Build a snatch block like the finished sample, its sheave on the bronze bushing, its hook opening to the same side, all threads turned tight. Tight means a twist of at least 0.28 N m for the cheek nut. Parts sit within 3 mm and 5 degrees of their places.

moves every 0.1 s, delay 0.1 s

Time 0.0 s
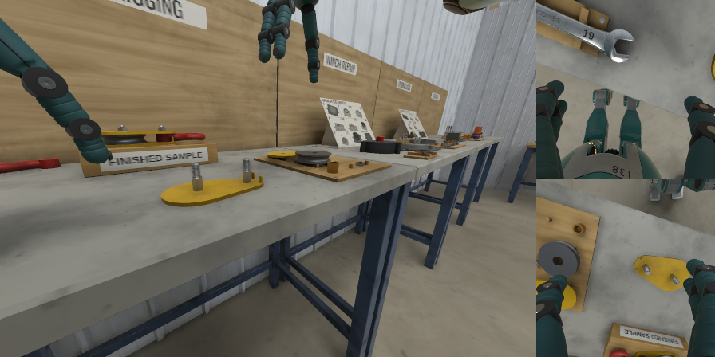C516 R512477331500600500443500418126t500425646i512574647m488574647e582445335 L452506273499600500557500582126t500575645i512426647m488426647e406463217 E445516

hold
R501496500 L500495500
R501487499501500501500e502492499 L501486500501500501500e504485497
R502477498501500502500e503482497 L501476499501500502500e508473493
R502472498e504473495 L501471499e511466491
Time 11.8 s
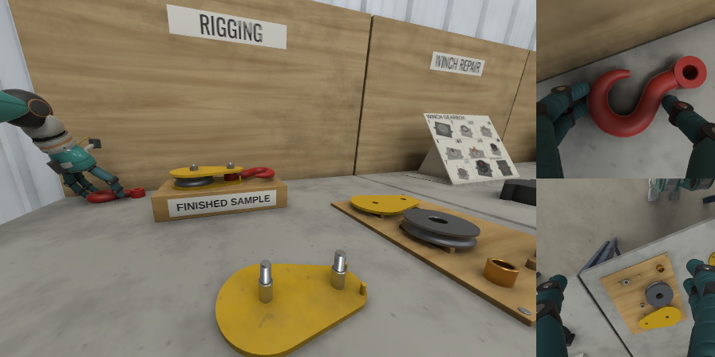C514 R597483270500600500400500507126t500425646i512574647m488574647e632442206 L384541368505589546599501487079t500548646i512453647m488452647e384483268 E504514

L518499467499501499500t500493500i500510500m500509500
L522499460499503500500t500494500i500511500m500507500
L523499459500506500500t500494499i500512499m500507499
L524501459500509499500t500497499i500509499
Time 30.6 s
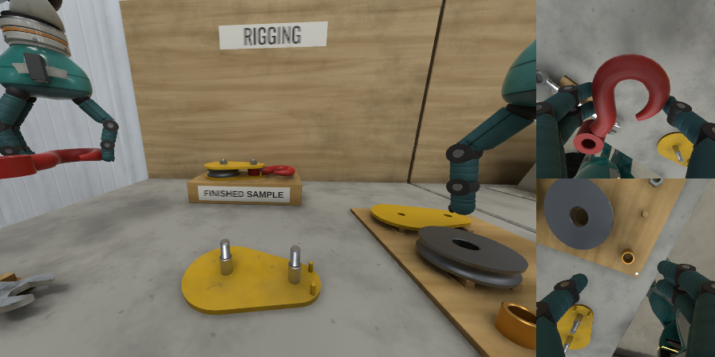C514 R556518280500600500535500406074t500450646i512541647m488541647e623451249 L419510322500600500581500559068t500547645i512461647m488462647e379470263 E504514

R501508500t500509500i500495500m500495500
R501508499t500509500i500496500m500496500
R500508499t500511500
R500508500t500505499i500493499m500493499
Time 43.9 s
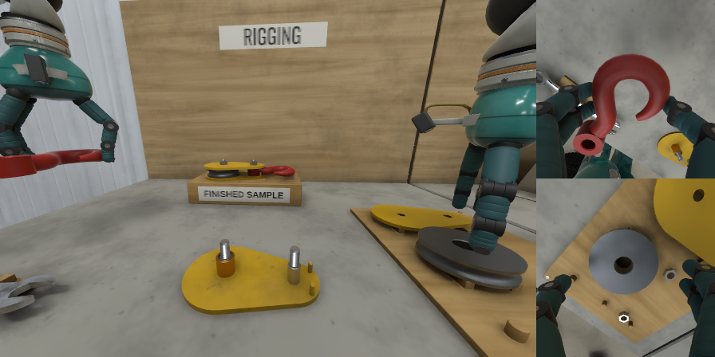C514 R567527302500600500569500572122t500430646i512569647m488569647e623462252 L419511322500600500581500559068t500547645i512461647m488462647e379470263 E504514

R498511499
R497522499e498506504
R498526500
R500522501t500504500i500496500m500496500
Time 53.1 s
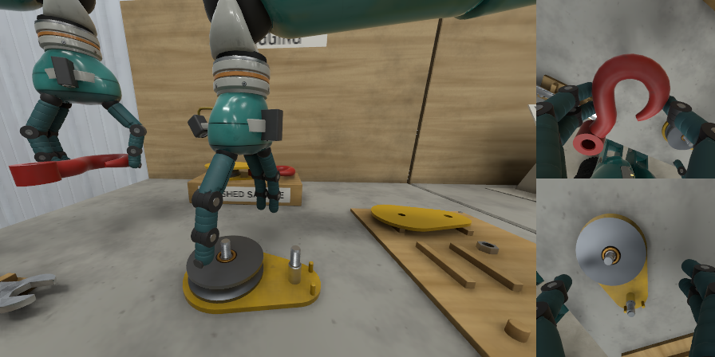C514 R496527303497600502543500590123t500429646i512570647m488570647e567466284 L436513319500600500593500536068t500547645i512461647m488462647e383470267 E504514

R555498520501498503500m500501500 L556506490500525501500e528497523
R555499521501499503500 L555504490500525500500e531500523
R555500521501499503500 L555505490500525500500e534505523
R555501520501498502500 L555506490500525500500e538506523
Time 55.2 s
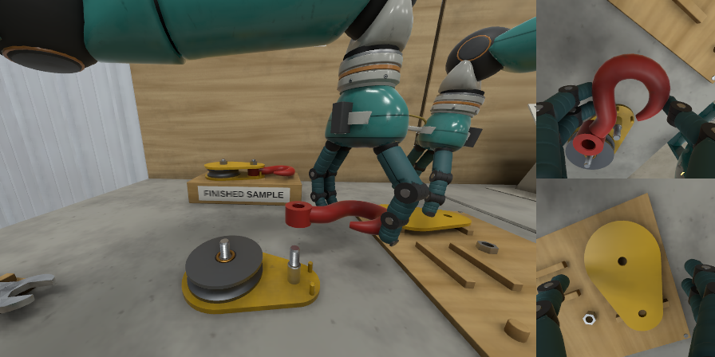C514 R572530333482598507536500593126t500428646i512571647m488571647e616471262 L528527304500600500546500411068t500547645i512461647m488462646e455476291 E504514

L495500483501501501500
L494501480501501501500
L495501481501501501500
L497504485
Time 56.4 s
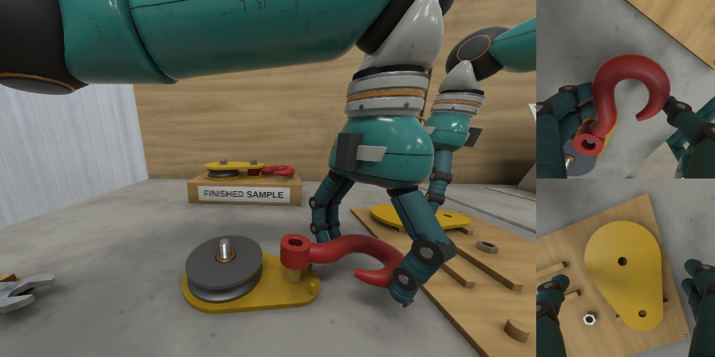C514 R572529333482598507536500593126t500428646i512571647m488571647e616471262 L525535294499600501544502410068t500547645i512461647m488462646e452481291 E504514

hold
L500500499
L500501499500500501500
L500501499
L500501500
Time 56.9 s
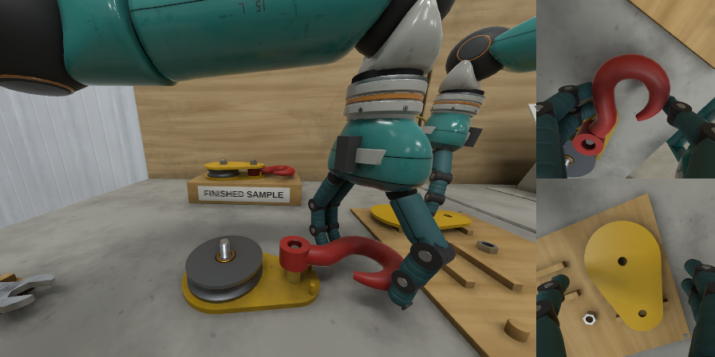C514 R572529333482598507536500593126t500428646i512571647m488571647e616471262 L525536293498600501544502410068t500547645i512461647m488462646e452481291 E504514

L500502500
L500502500
L501501500
L500500500
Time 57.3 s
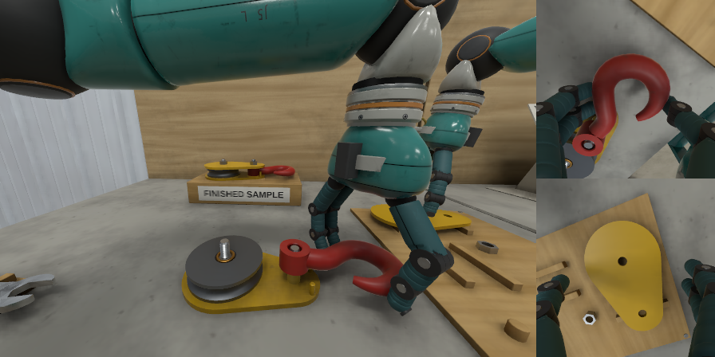C514 R572529333482598507536500593126t500428646i512571647m488571647e616471262 L525537293498600501544502410068t500547645i512461647m488462646e452482291 E504514

L500499500
hold
hold
L500500499
L500501499
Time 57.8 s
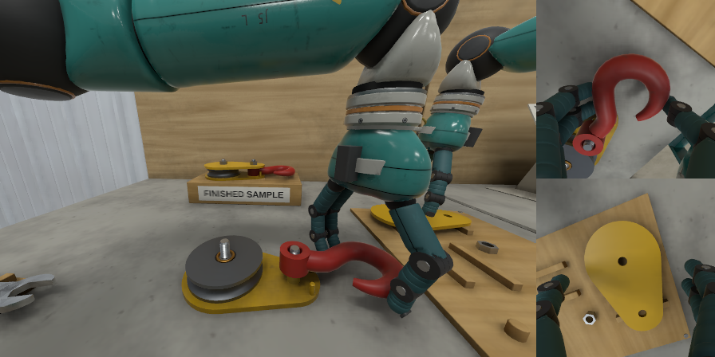C514 R572529333482598507536500593126t500428646i512571647m488571647e616471262 L525538294498600501544502410068t500547645i512461647m488462646e453482291 E504514

L500503500m500519497
L500504500
L500505500
L500505500
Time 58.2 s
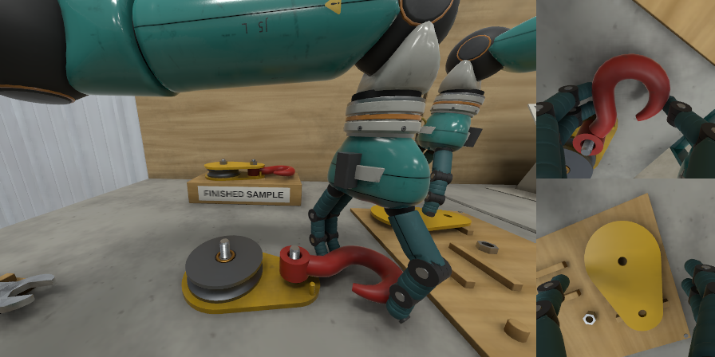C514 R572529333482598507536500593126t500428646i512571647m488571647e616471262 L525539293498600501544502410068t500547645i512461647m488462647e453483291 E504514

L500503500
L500502500
hold
L500500500
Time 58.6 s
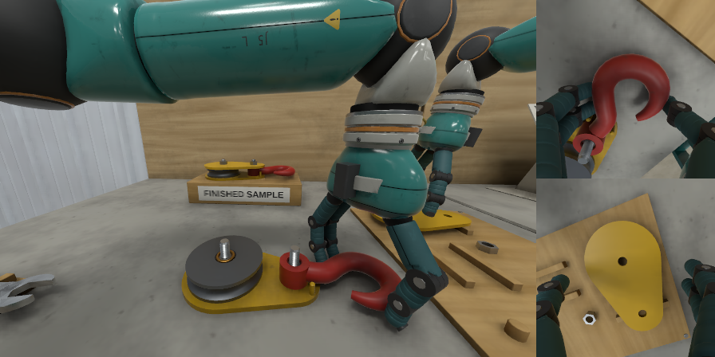C514 R572529333482598507536500593126t500428646i512571647m488571647e616471262 L525542293498600501544502410068t500547645i512461647m488462647e453484291 E504514

hold
hold
hold
R498511499 L500500500t500487499i500511499m500510499
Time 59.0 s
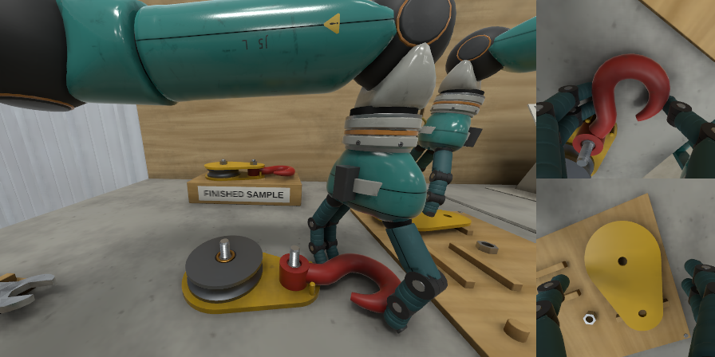C514 R572529333482598507536500593126t500428646i512571647m488571647e616471262 L525542294498600501544502410068t500547645i512461647m488462647e453484291 E504514

R497521498 Lt500499500i500501500m500501500
R498525498501500500500 Lt500501500i500499500m500498500
R499520500t500504500i500496500m500496500e500505500 Lt500502500i500497500m500497500
R500512500t500512500i500489500m500488500 Lt500503500i500496500m500496500
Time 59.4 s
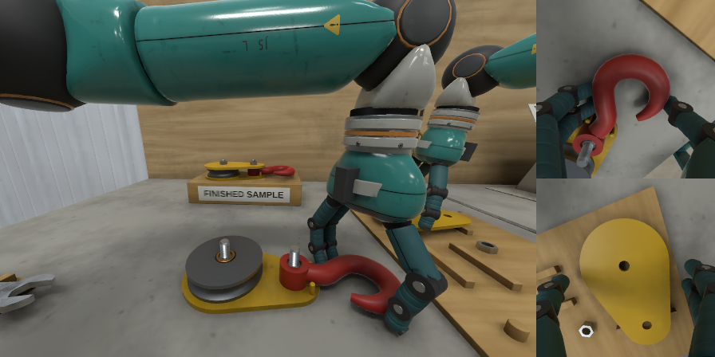C514 R571537332482598507536500593126t500428646i512571647m488571647e616474262 L525542294498600502544502410072t500549645i512459647m488460647e453484291 E504514

Ri500489500 Lt500507500i500489500m500488500
Rt500509499i500490499m500490499 Lt500508500
R500500500t500498500i500501500m500501500 Lt500504500m500492500
Rt500502502i500499501m500497502 Lt500499500i500497499
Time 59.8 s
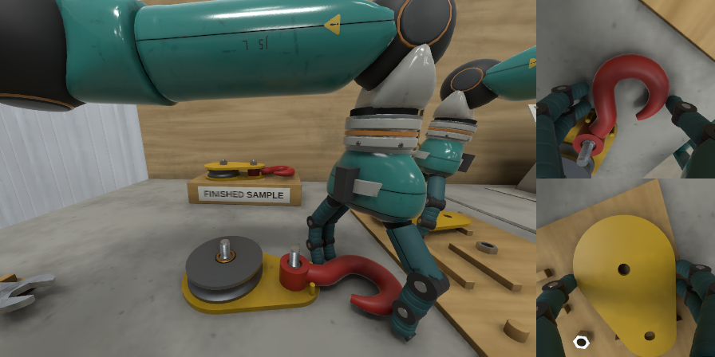C514 R571540332482598508536499593106t500438646i512561647m488561647e616475262 L525542294498600501544502410083t500553645i512453647m488453647e453484291 E504514

Rt500509503i500495502m500493502 Lt500497500
Rt500515501i500488501m500488501
R500500501m500488501
R500500504m500488501
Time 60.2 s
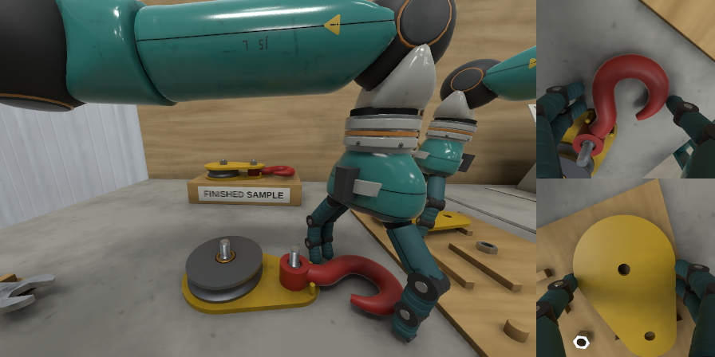C514 R571540332482598508536499593102t500440647i512559648m488560647e616475262 L525542294498600501544502410088t500554645i512448647m488448647e453484291 E504514

R500499508
R500499511t500514501i500492501m500490501 L500500500
R501499512i500493501m500491501 L500498500
R501499511 L499485500
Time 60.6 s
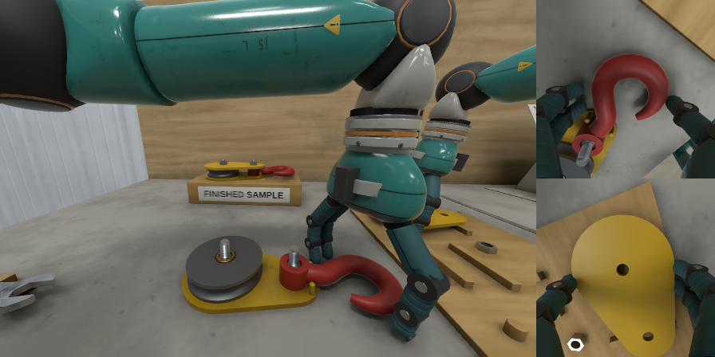C514 R571540335482598508536499593102t500439646i512557647m488558647e614475264 L525542294498600501544502410088t500553645i512448646m488448647e453484291 E504514

R501499510t500510502i500494501m500493501 L496472500500497500500t500496500i500505500m500503500
R501499507t500503500i500498500m500498500 L485464499500482500500t500488500i500512500m500511500
Rt500499500i500501500m500501500 L471464499500466500500i500513500
Rt500498500i500502500m500502500 L456475499500460500500t500491500i500512500m500511500e457483503
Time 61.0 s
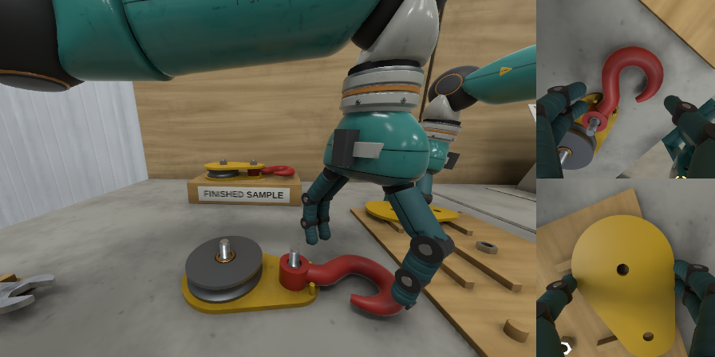C514 R571540339482598508536499593103t500438646i512558647m488559647e611476266 L522532293498600501554502416081t500550645i512452646m488451647e450479292 E504514

Rt500497500i500504500m500503500 L447489499500461500500t500495500i500512500m500512500e447486500
Rt500496500i500505500m500504500 L443497498500462500500t500496500i500512500m500512500e442493495
Rt500495500i500506500m500506500 L442500498499463500500t500493500i500512500m500512500
Rt500497500i500505500 L442500498499464500500t500488500i500505500m500506500
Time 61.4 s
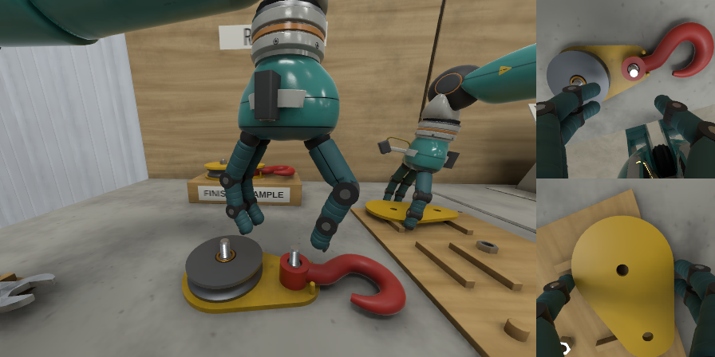C514 R572540339482598508536499593110t500435646i512561647m488562647e611476266 L501525292499600501592502460057t500540645i512467647m488466647e428473291 E504514

L442500498500464500500t500488500i500505500m500506500
L443500498500464500500t500498500m500503499
L443501498499464500500t500496499i500507499m500508499
L443500498499464501500t500498500i500501500m500502500
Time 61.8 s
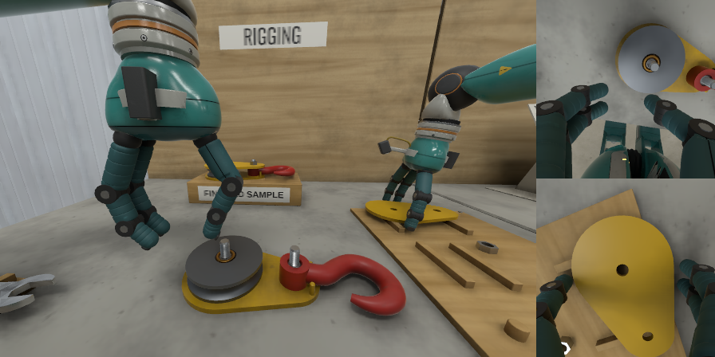C514 R572540339482598508536499593118t500432646i512566647m488567647e611476266 L475525291500600500599500514038t500529646i512474646m488473647e402473282 E504514

L443500498500464501500t500492498i500503499m500504499
L442500498500464500500t500498500i500498500m500498500
L442500498500465500500
L442500498500464501500i500498501
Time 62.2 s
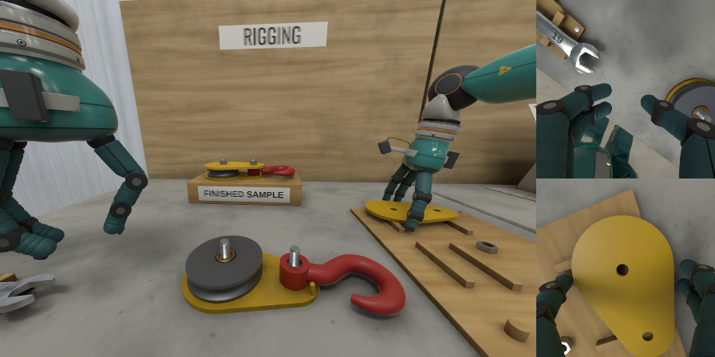C514 R572540339482598508536499593118t500431646i512566647m488567647e611476266 L453525290500600500581500559031t500525645i512477646m488477646e380469264 E504514

L443501498500463501500
L445505498500461500500
L451511498500462500500
L466520499500474500500
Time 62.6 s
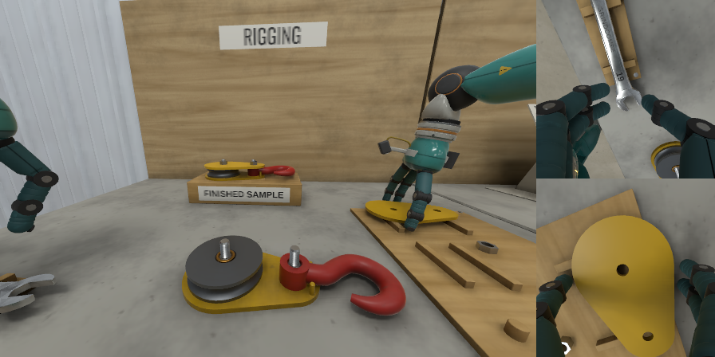C514 R572540339482598508536499593118t500431646i512566647m488567647e611476266 L425526288500600500531500595034t500526645i512475647m488475646e368461242 E504514

L483524500500488501500
L494517500500496501500
hold
hold
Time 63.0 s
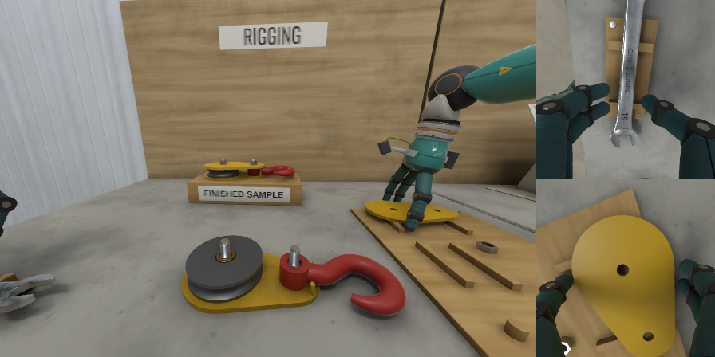C514 R572540339482598508536499593118t500431646i512566647m488567647e611476266 L416534288500600500505500600034t500526645i512475647m488475646e365460236 E504514

hold
R500501500501500504500
R501502499503499509500
R502503498505499513500
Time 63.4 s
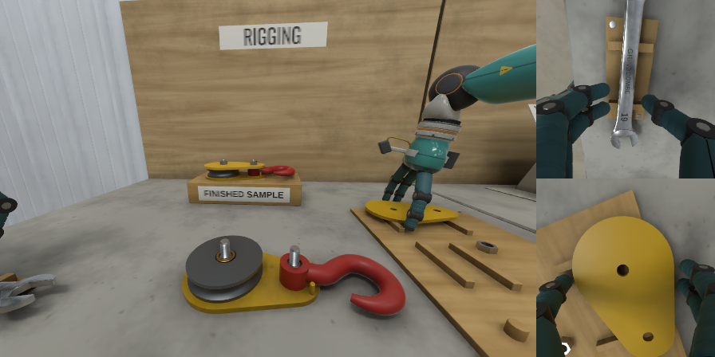C514 R571540339480598508536499593118t500431646i512566647m488567647e612476265 L416534288500600500506500600034t500526645i512475647m488475646e365460236 E504514

R502503498506499515500
R501502499505500514500 L500500500
R501501500504500511500
R500501500502500506500
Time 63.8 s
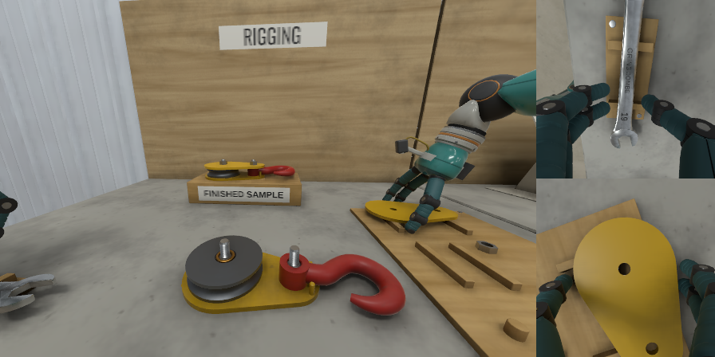C514 R572541338463592514535500594118t500431646i512566647m488567647e618481259 L416534288500600500506500600034t500526645i512475647m488475646e365460236 E504514

hold
hold
R501500500t500505500i500498500m500497500
Rt500513500i500490500m500489500
hold
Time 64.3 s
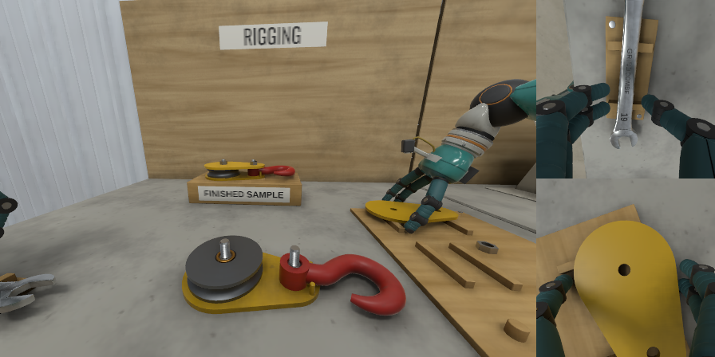C514 R572541339456588517535500594117t500432646i512566647m488566647e619482258 L416534288500600500506500600034t500526645i512475647m488475646e365460236 E504514

Rt500509500i500490499m500490499
Rt500500501i500499500m500499500
Rt500512503i500491502m500491502
Rt500524502i500482502m500483502
